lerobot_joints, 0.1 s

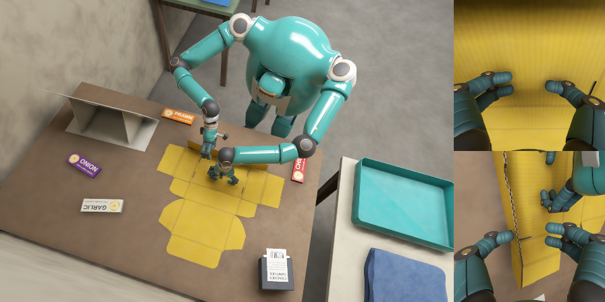R joints 63 46 -53 111 53 -80 55, 494 -84 71, 33 21 -92, 90 22 38, 46, tips 0 -32 132, 12 31 131, -12 31 130. L joints 80 23 -67 65 68 -82 -22, 544 25 3, 4 0 -100, -20 98 -1, 46, tips 0 32 129, 12 -32 130, -12 -31 131. Torso joints 463. Base. Camera 948 247 1146, -42 -22 -88, -56 83 5
{"right_j1.pos": 63.3, "right_j2.pos": 45.9, "right_j3.pos": -52.8, "right_j4.pos": 110.8, "right_j5.pos": 53.2, "right_j6.pos": -79.9, "right_j7.pos": 55.0, "right_grip.pos": 36, "right_thumb_x.pos": 0.0, "right_thumb_y.pos": -32.1, "right_thumb_z.pos": 131.6, "right_index_x.pos": 11.5, "right_index_y.pos": 31.0, "right_index_z.pos": 130.8, "right_middle_x.pos": -11.5, "right_middle_y.pos": 30.9, "right_middle_z.pos": 130.2, "left_j1.pos": 80.5, "left_j2.pos": 22.9, "left_j3.pos": -67.0, "left_j4.pos": 64.6, "left_j5.pos": 68.5, "left_j6.pos": -82.4, "left_j7.pos": -22.2, "left_grip.pos": 37, "left_thumb_x.pos": 0.0, "left_thumb_y.pos": 31.9, "left_thumb_z.pos": 129.3, "left_index_x.pos": 11.5, "left_index_y.pos": -32.2, "left_index_z.pos": 130.4, "left_middle_x.pos": -11.5, "left_middle_y.pos": -30.7, "left_middle_z.pos": 130.7, "t1.pos": 463.1, "forward.pos": 0.0, "left.pos": 0.0, "turn_left.pos": 0.0}

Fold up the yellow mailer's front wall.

{"right_j1.pos": 63.6, "right_j2.pos": 45.9, "right_j3.pos": -53.9, "right_j4.pos": 113.8, "right_j5.pos": 53.3, "right_j6.pos": -84.7, "right_j7.pos": 58.3, "right_grip.pos": 38, "right_thumb_x.pos": 0.0, "right_thumb_y.pos": -33.6, "right_thumb_z.pos": 131.4, "right_index_x.pos": 11.5, "right_index_y.pos": 31.3, "right_index_z.pos": 130.9, "right_middle_x.pos": -11.5, "right_middle_y.pos": 30.8, "right_middle_z.pos": 130.3, "left_j1.pos": 80.3, "left_j2.pos": 22.4, "left_j3.pos": -67.8, "left_j4.pos": 63.9, "left_j5.pos": 67.8, "left_j6.pos": -82.4, "left_j7.pos": -22.1, "left_grip.pos": 39, "left_thumb_x.pos": 0.0, "left_thumb_y.pos": 32.2, "left_thumb_z.pos": 129.6, "left_index_x.pos": 11.5, "left_index_y.pos": -38.2, "left_index_z.pos": 136.2, "left_middle_x.pos": -11.5, "left_middle_y.pos": -31.4, "left_middle_z.pos": 131.0, "t1.pos": 462.4, "forward.pos": -0.1, "left.pos": -0.1, "turn_left.pos": 0.0}
